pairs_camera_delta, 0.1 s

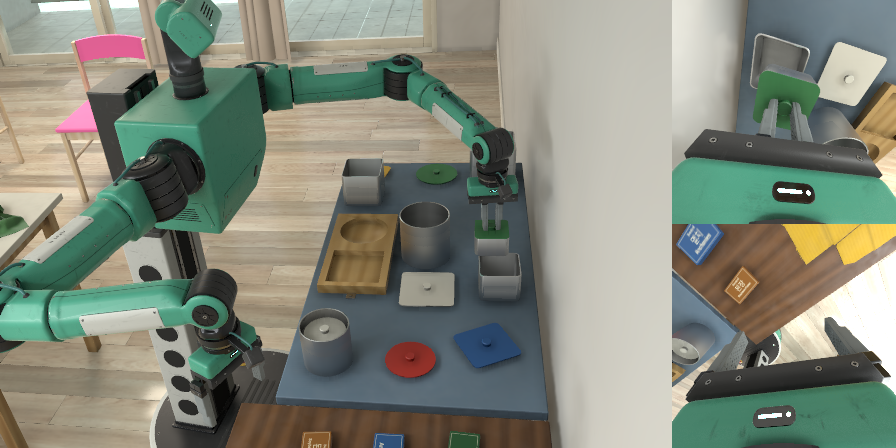R -170 287 1201, 10 83 54, -59 49 -64, 110. L 372 0 1708, 10 84 54, -99 6 10, 18. Base. Camera 1131, -9 -84 -54

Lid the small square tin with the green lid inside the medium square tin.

R: position x=+0 y=+0 z=+0 rotation rx=+0.0 ry=+0.0 rz=+0.1 | L: position x=-2 y=+21 z=-37 rotation rx=-0.1 ry=+0.1 rz=-0.1 grip=-18 | base forward=+0 left=+0 turn_left=+0.0
